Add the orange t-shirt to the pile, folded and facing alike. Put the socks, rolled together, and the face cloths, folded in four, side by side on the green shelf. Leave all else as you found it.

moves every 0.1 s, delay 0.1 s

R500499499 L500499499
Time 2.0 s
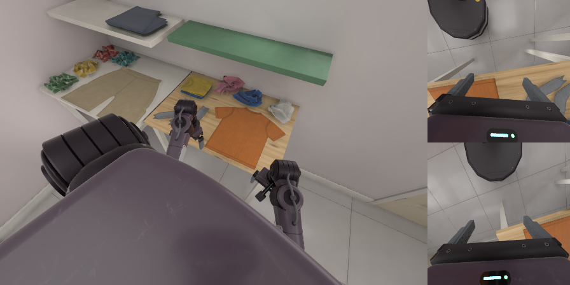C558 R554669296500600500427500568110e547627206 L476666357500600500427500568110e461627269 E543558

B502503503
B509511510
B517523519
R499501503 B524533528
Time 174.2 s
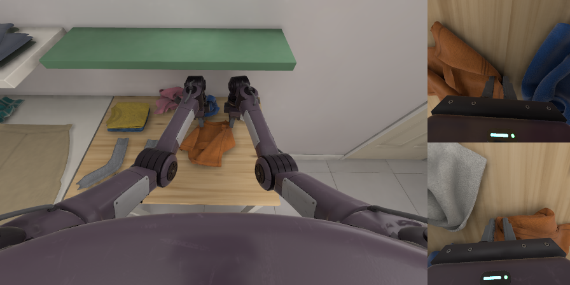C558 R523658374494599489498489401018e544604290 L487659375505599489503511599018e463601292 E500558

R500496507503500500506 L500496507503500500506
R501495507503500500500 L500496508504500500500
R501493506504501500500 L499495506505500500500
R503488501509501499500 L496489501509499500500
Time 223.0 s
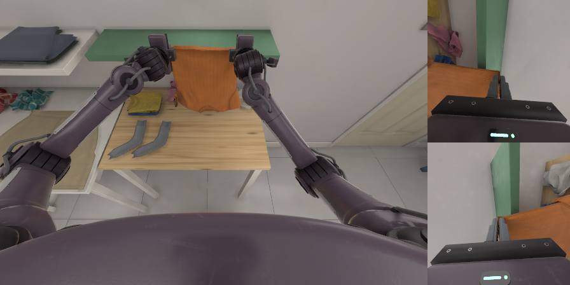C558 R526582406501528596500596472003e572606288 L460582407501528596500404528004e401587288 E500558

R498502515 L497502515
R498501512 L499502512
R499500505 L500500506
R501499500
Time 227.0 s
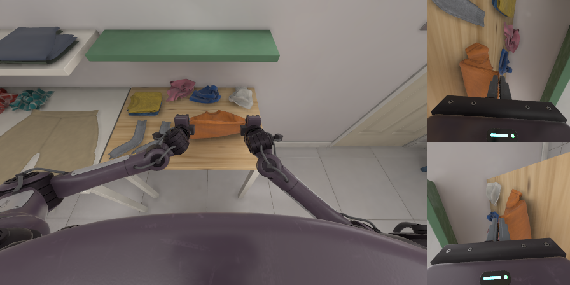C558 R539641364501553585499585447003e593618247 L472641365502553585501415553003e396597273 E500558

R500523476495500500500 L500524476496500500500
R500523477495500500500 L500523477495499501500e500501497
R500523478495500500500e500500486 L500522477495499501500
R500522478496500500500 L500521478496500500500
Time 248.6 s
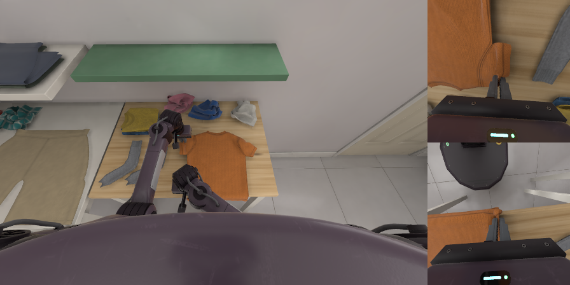C558 R475679296491600502400491500004e551627241 L464675362505598518400505500004e448623263 E500558

R505493500502500506500 L512485499504500505500
R506493500502500507500 L517484500504500507500
R508492499502501507500 L524483500504501507500
R510492499503501506500 L530484499504501508500
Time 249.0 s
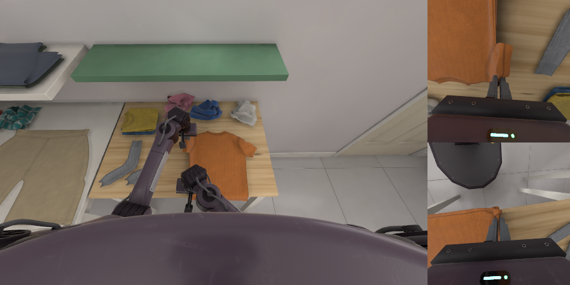C558 R477676296481598505402481500004e554627234 L470668362497597523400497500004e445623263 E500558

R511494499503500506500 L533488499504500508500
R511497499502501507500 L532492499504500508500
R511499499502501506500 L530498499504501507500
R511500499503501505500 L528503499503501505500
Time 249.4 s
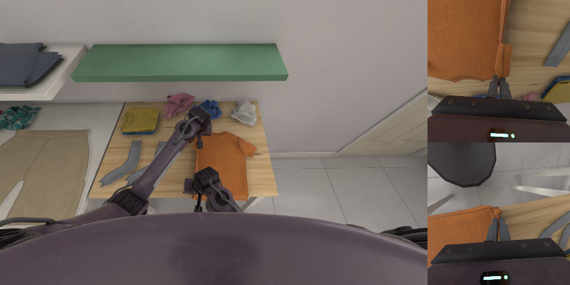C558 R481674296472596508404472500004e555626224 L484664362486594530401485500004e441621270 E500558

R510501500503501505500 L527507499502500504500
R509502499502501505500 L526508498502500504500
R508502499502501505500 L521509498503501505500
R507503499502501504500 L517510499502501504500
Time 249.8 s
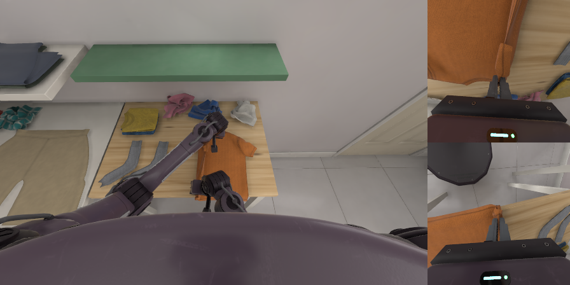C558 R486675296465593512406465500004e553623213 L495667361479592533402478500004e444617277 E500558

R505504499502501503500 L514510499502500503500
R504504499502500502500 L511511499502500502500
R504504499502500502500 L509510499501501502500
R503504499501501502500 L508511498501501502500
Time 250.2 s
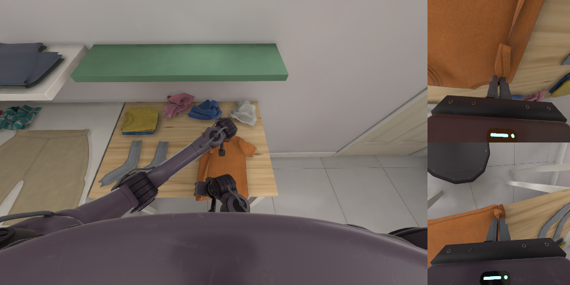C558 R488677296461591515408461500004e549619207 L501672362475590536404473500004e448615281 E500558

R502504499501501502500 L506510499
R501505499 L504509499501500501500
R500504499501500501500e499500500 L502508499501500502500
R500503500e501501501 L501507499
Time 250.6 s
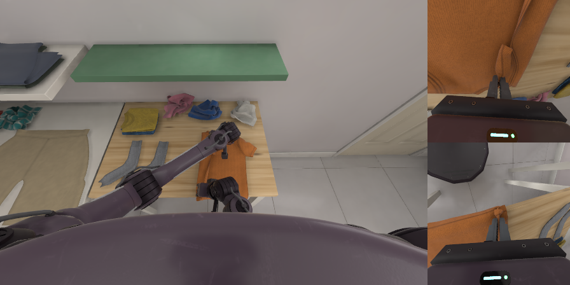C558 R489679296459590517409459500004e547618204 L503677361473589537404471500004e451614282 E500558

R501502499500500501500e500500501 L501504499
R500500499e499500500
hold
hold
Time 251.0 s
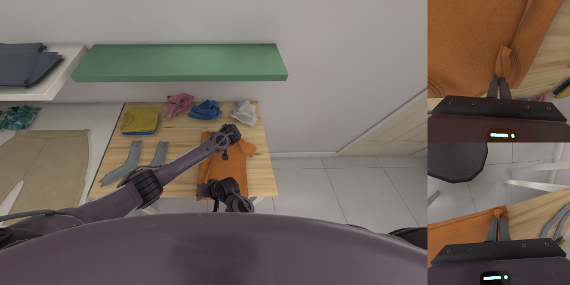C558 R489679296458589517409458500004e547618204 L504679361473589537404470500004e451613282 E500558

hold
hold
L499500499
R499500500
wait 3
R500499499501500499518 L500499498500500500518
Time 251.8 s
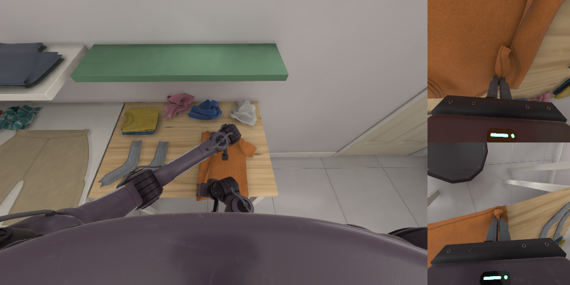C558 R489679296458589517409458500004e547618205 L503679361473589537404470500004e451613282 E500558

L500499498500500499500
R501499499500500499500 L500499499500500498500
R501499499500500498500 L500500499500500498500
R501499499 L501500499500500498500
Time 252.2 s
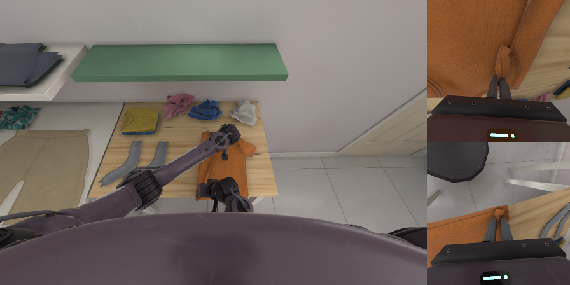C558 R489679296460590517409459500017e549619205 L504679361474589537404472500004e451614282 E500558

R503500499500500497500 L502499499499500497500
R503500499500500495500 L503499497499500497500
R505501500501500493500 L504500496499500496500
R507502500501500492500 L506502493499500496500
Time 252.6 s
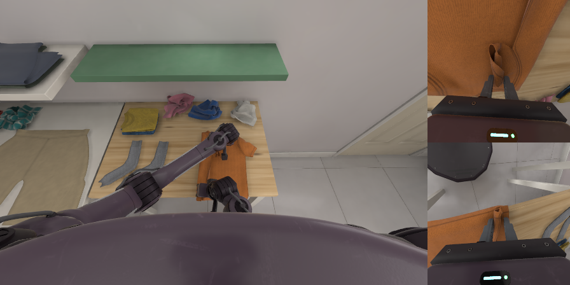C558 R490679296464592517407464500022e555621209 L504679361478591536403476500022e451615281 E500558

R509502499500500491500 L508502491499500496500
R511501499500501492500 L511501490499500496500
R512500499500500493500 L514500488499499496500
R513500498500500493500 L516499487498499496500
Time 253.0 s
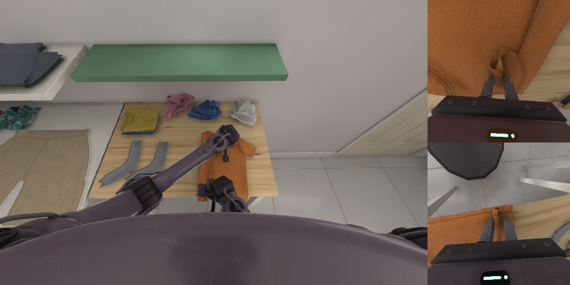C558 R494680296476595518403476500022e566624218 L508680357483592534402482501022e451616278 E500558

R515499499500500494504 L516499487498500497504
R517497500501500495500 L510498488498500498500
R518495500502500495500 L504494490499500498500
R520489501504501496500 L500487492499500498500
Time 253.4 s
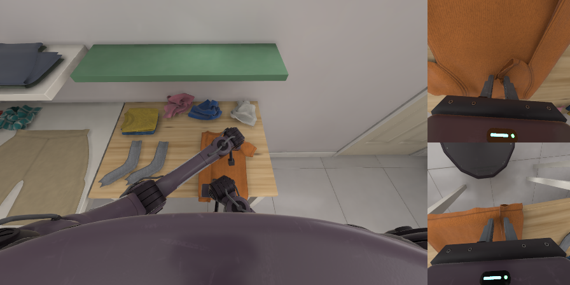C558 R501680296485597518401485500022e574624224 L514680352487594531401487500026e453618275 E500558

R522483503504501497505 L497482492499500499504
R525484504504500497500 L496483492499500499500
R528487505505500498500 L495487491499500499500
R535492506504500498500 L493491488499500499500
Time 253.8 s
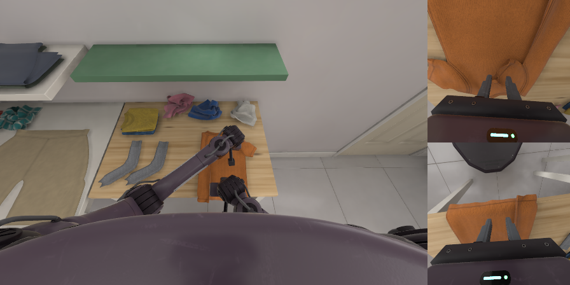C558 R511674298490597524400490500030e585621227 L514673349490595530401489501030e451619272 E500558

R540495507503501499500 L491495486499500499500
R545496509503501499500 L488497484498499499500
R549497510503500498500 L486497483
R549498512503500498500 L485498482498500499500
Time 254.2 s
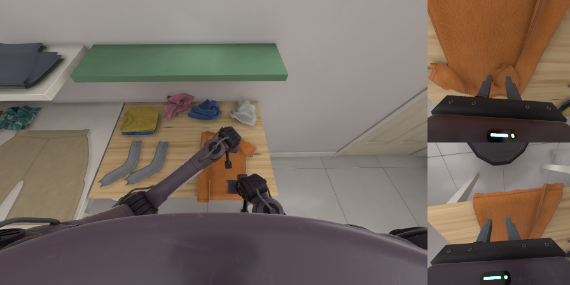C558 R528671302492595529400491500030e584617211 L510671343491596528400491500030e447622268 E500558

R546499514 L486499480
R537499515502501498500 L489499479499500499500
R526500515503501498504 L492499479498500499500
R515499518502500499500 L496499476497500499500
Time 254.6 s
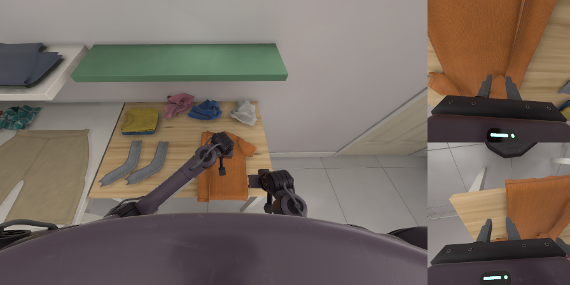C558 R548671308494594532400493500030e561616200 L505670335493596526400492501030e442624261 E500558

R506499521499500500500 L499500473497499499500
R501499524 L501500470496499499500
R499499527498500500500 L501500468495500500500
R498499529498500500500 L502500466496500500500
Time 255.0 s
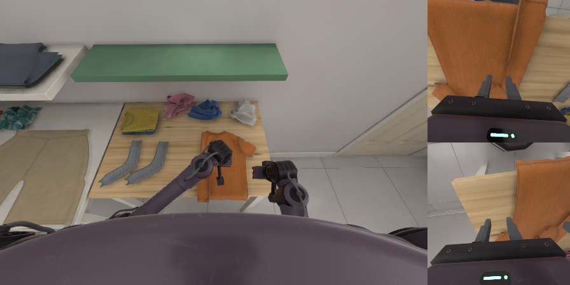C558 R552671317494594533400494500034e554620208 L504670324494598521400494500030e438626253 E500558

R498499531498500500500 L503501466496500499500
R498500530498500500500 L504501468496500499500
R498500528498500501500 L504501471496499499500
R498499526498500501500 L504501476496500499500
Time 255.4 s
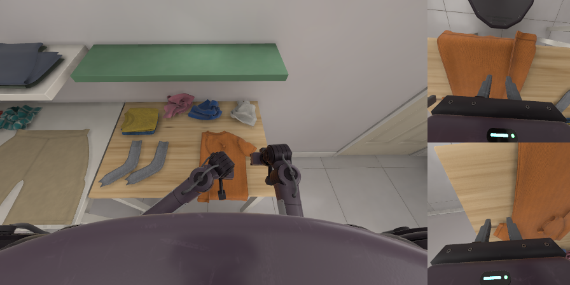C558 R552671330494595529400494500034e554626224 L505670309495599515400495501030e436626247 E500558

R498499524498500500500 L505500480496500499500
R497500520497500500500 L506500485496500499500
R495500518497500501500 L508501490497500500500
R493500516497500501500 L511502492497500500500
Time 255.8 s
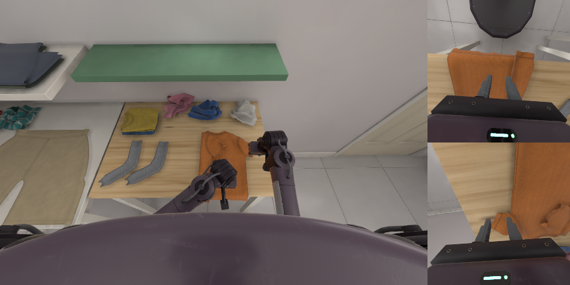C558 R551671341493597525400493500034e553627237 L507671300497600509400496501030e437627242 E500558

R491501514497499500500 L514502493497500499500
R489501513497499500500 L516502494497500499500
R489501512497500500500 L517502494
R489501510497500501500 L517502496498500500500
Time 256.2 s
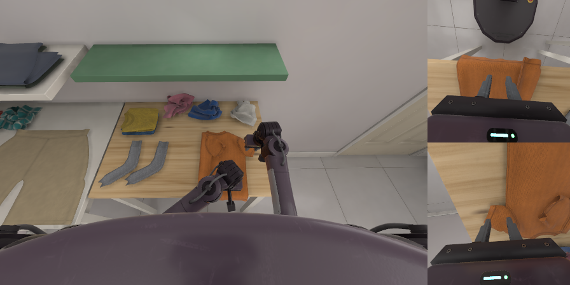C558 R547672348492598520400492500034e552627247 L513672298497600504400497501030e442627243 E500558

R489501509497500501500 L516502497498500499500
R489501508497500500500 L515502498498500499500
R490500506498500500500 L513502498
L507500499499500500500
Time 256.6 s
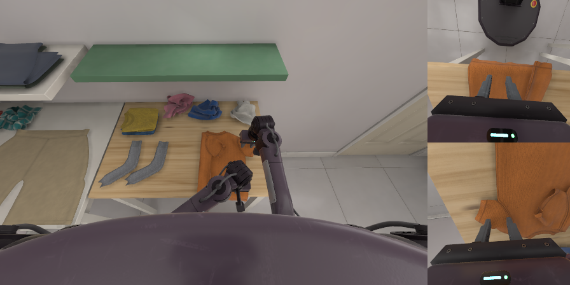C558 R542673353492599515400491500034e551625254 L521673296498600501400498501030e448627244 E500558

R498499500 L502499499
hold
L499500498
hold
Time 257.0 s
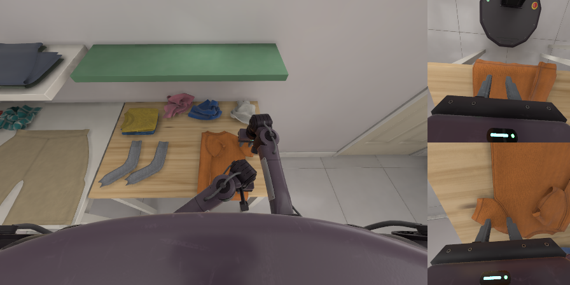C558 R541673354491599514400491501034e551625255 L523673296497600500400497501030e450627245 E500558

hold
hold
L498500500
hold
hold
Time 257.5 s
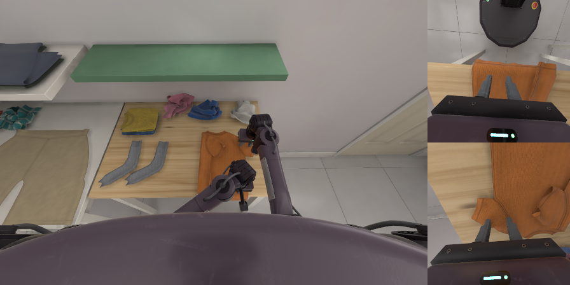C558 R541673354491599514400491501034e551625255 L522674296497600500400497501030e450627245 E500558

hold
B500496500
B500485500
B500472500
B500466500
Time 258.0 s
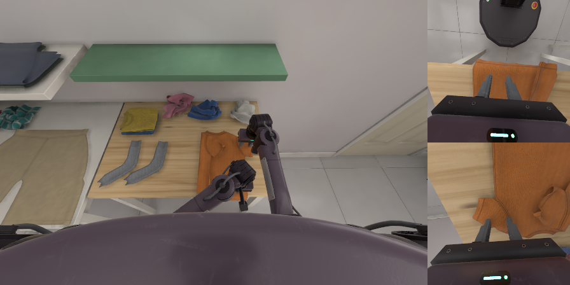C558 R542673354492599514400492501034e553625255 L523673296498600500400498501030e452627245 E500558

B500470500
B500483500
hold
hold
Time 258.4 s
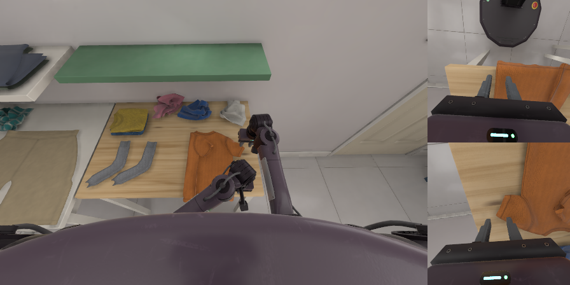C558 R539673354490598514400490501034e548625255 L521674296497600500400497501030e446627245 E500558

hold
hold
hold
hold
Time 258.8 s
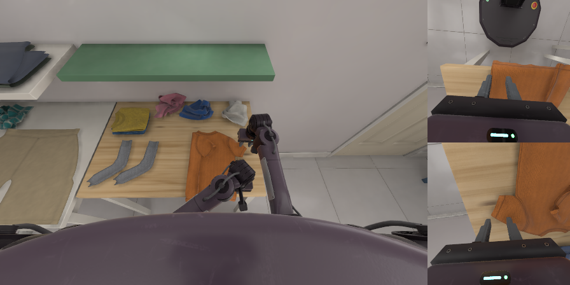C558 R542673354492599515400492501034e553625255 L523674296498600500400498501030e451627245 E500558

hold
hold
hold
R498504499499500500497 L499504499
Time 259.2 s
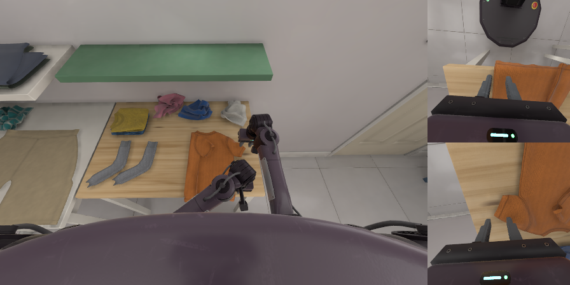C558 R541673354491599514400491501034e551625255 L522674296497600500400497501030e449627245 E500558

R499509500498500500500 L499509498500500501500
R499513500497499500500 L499513497
R498514500496499500500 L499514498500500501500
R497513500496500500500 L498513498500499501500
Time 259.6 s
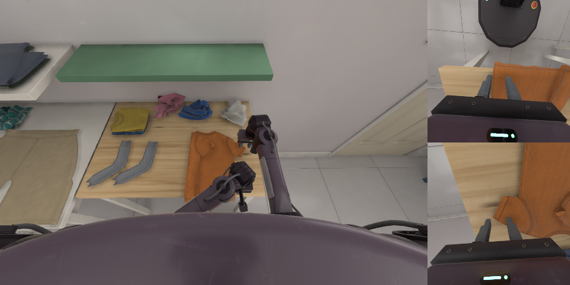C558 R541677354491599511400491500031e551625257 L522677296497600500400497501030e449627245 E500558

R497510499497500500500 L499510498500499501500
R498505498 L499506498
hold
R500499499
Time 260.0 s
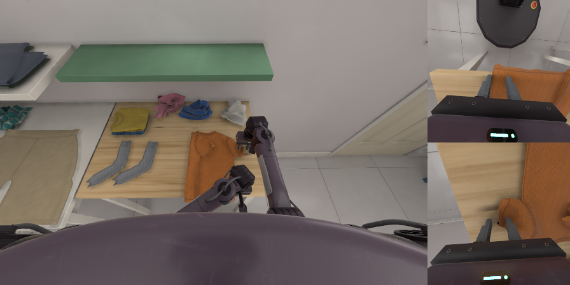C558 R540682354491599507400491500031e551624259 L522682295495600500400495500030e450627245 E500558

L499499499
hold
R499500500 L499500500
R499501499 L499501499
R499501499 L500501499
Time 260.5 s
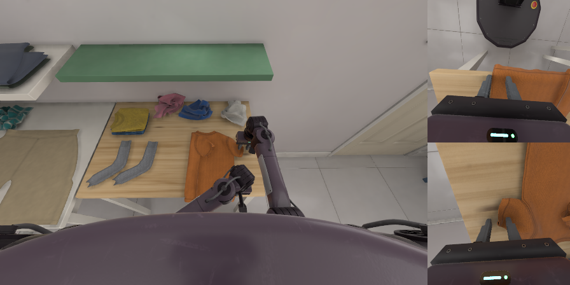C558 R540682354491599507400491500031e551624260 L522682296495600500400495500030e449627245 E500558

R500501499 L500501499
R500502499 L499502499
hold
hold
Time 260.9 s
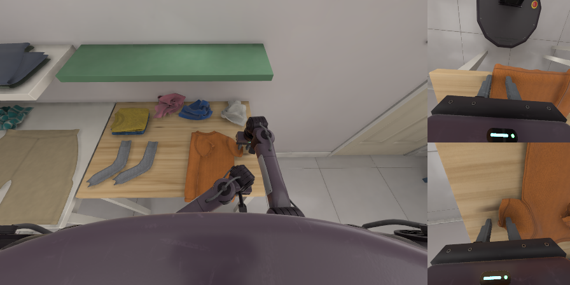C558 R540682354491599507400491500031e551624260 L522682296495600500400495500030e450627245 E500558

hold
R499502499500500500496 L499502499500500500497
hold
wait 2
R500502499500500499495 L499501499500500501495
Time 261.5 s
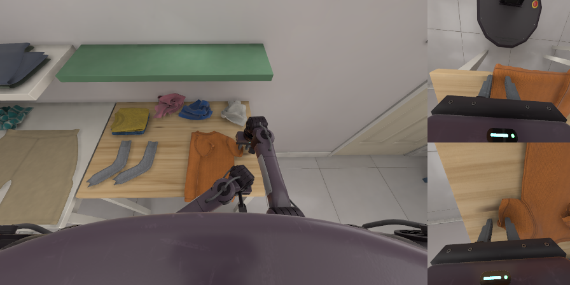C558 R540682354491599507400491500027e551624260 L522682296496600500400496500027e449627245 E500558

hold
R500503499500500500495 L499502499500500500495
hold
R500502498500500500495 L499502499500500500495
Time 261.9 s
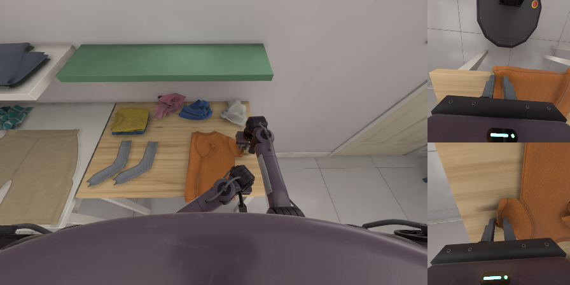C558 R540682355491599507400491500018e551624260 L522682296495600500400495500018e450627245 E500558

hold
R501503499500500499496 L499502499500500501496
hold
R501503498500500500497 L499502499500500500497
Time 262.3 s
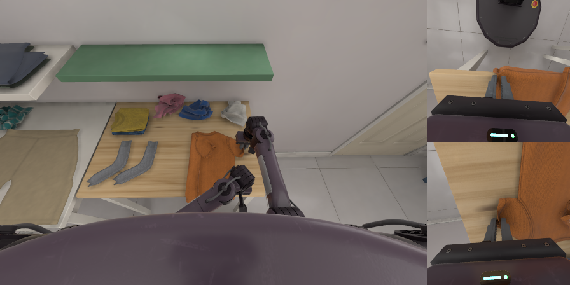C558 R540682355491599508400491500009e551624260 L522682296495600501400495500009e450627246 E500558

hold
hold
R500503498499500499500
hold
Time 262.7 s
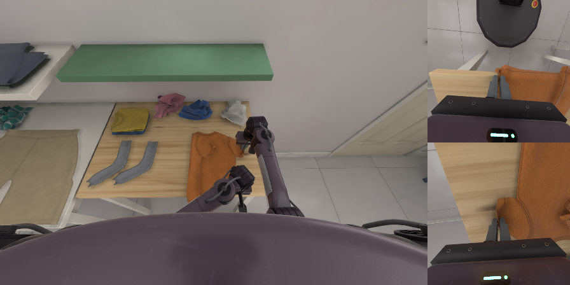C558 R540682355491599508400491500004e551624260 L522682296495600501400495500004e449627246 E500558

hold
hold
hold
L499503499
hold
L499502499
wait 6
L499503499
R500504498
hold
R500503498 L499502499
hold
hold
hold
hold
hold
L499503499
hold
hold
L499502499
hold
R500504498
hold
R500503498
hold
L499503499
hold
hold
L499502499
hold
hold
hold
hold
R500504498
L499503499
R500503498
hold
L499502499
hold
hold
hold
hold
R500504498
L499503499
R500503498
hold
hold
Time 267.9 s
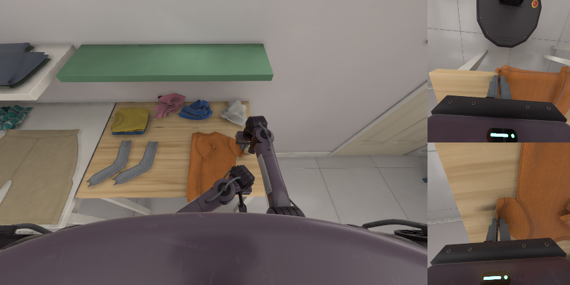C558 R540682355491599507400491500004e551624261 L522682296495600501400495500004e449627246 E500558

R500499498501500499500 L498501499500500499500
R500494498502500498500 L498499499500500498500
R500490499504500497495 L498497499500500497500
R499486499504501497500 L498495499501500497500
R497485498504501498500 L498493499501500496500
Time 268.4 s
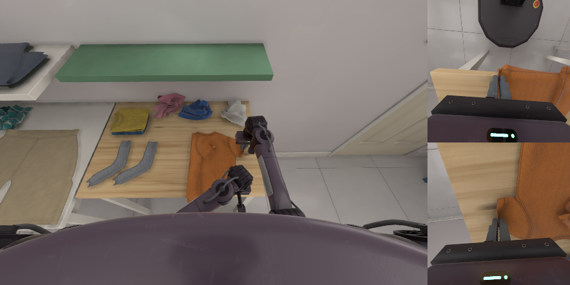C558 R540680354494599510400494500004e552624258 L521682295498600500400498500004e448627243 E500558

R497484499505500497500 L498493499501501496500
R497483500505500496500 L498494499501500496500
R495482500505500496500 L498494500502500495500
R491481499506500496500 L496493499502500494500
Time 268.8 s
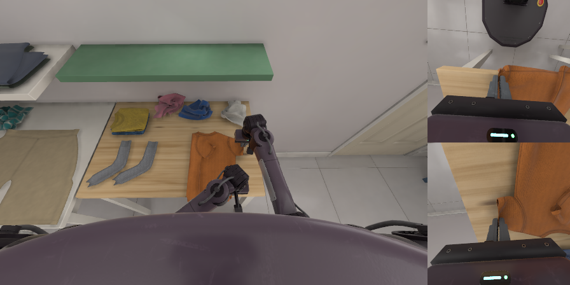C558 R539673354498598517400498500003e556625256 L521679296504600502400504500004e447627240 E500558

R484480499506500496500 L494493499502500494500
R473479499506500496500 L493494499502500494500
R464479500506500495500 L492494499502499494500
R459483500507499495500 L491495499503499494500
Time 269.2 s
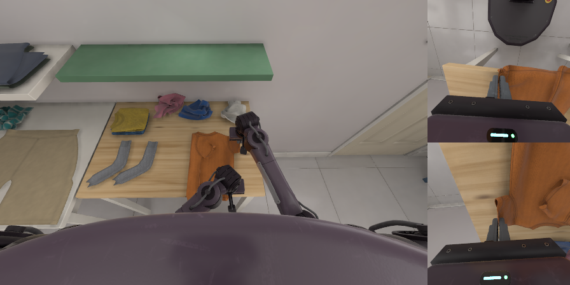C558 R531664354504596526400504501003e562625257 L519676296513599505401513501004e444627234 E500558

R458488500506499495500 L490497500503500494500
R459496499504499496500 L489499500503500493500
R461504499503500496500 L490500499504499493500
R463510499502500495500 L490501498504498494500
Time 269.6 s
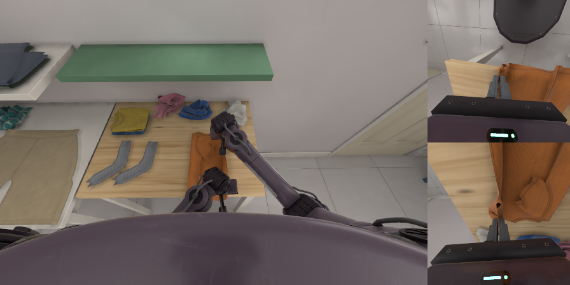C558 R513659355512593534401512500003e565621267 L515675296523597509403523501004e442625224 E500558

R465512499502499495500 L490502499504499494500
R469514499501499496500 L491502500504499494500
R475514499501500497500 L493502499503499495500
R481513499501500497500 L495503499502499496500
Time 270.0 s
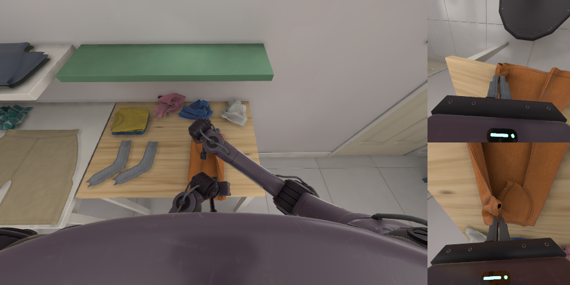C558 R498665355518591536402520501003e557617276 L511676296532594515405532500003e442622213 E500558

R485513499 L497504499501499496500
R488513499500499498500 L498504499500500496500
R490513499 L498504499500500497500
R492512499500500499500 L499504499500500498500
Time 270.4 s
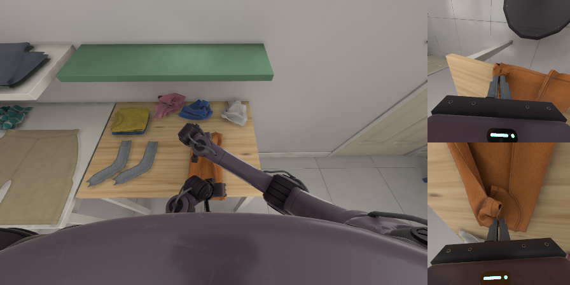C558 R491671355522590537403524500003e550615279 L509677296538591517408538500003e448619206 E500558

R495511499500500499500 L499504499500500498500
R497510499500500499500 L499503499500500498500
R498509499500500499500 L500503499500500498500
hold
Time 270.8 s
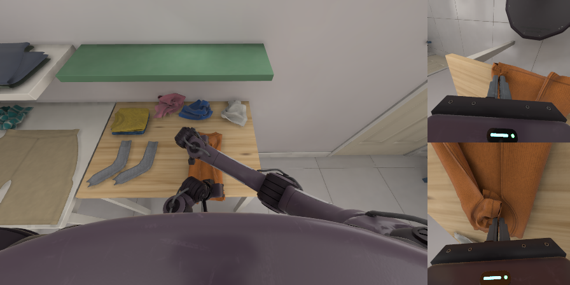C558 R488676355524590537403525500003e546614280 L508679296541590517409541500003e453618204 E500558

hold
R501499499
R501500499
hold
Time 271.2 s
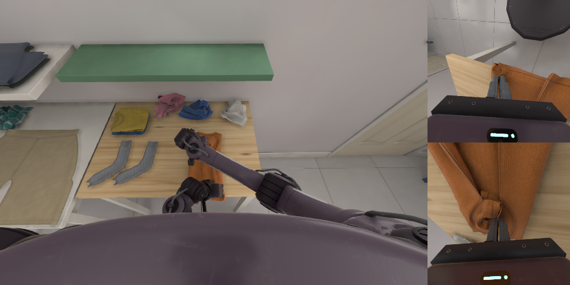C558 R488678355524590537403526500003e545614280 L508679296542589517409542500003e454617203 E500558

hold
L501499499
L502499499
hold
hold
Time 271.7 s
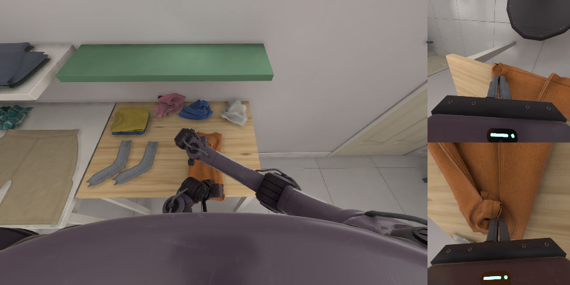C558 R488678355524590537403526500003e545614280 L508679296542589517409542500003e454618203 E500558

hold
hold
R500499499500500500521 L500499499500500501520
hold
L500499499500500502500
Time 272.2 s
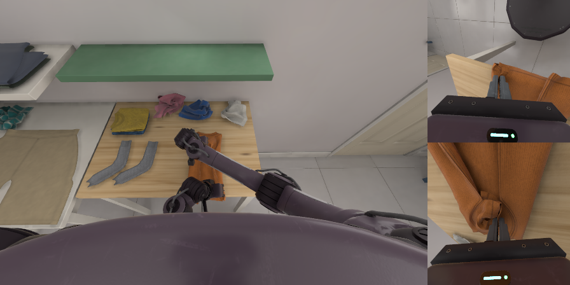C558 R488678355524590537403526500003e545614280 L508679296541590517409541500003e453618204 E500558

R500499499501500501500 L500499499500500503500
R499499499 L499499499501500503500
R499499499500500501500 L499499499501500502500
R498499499500500501500 L498500499500500502500
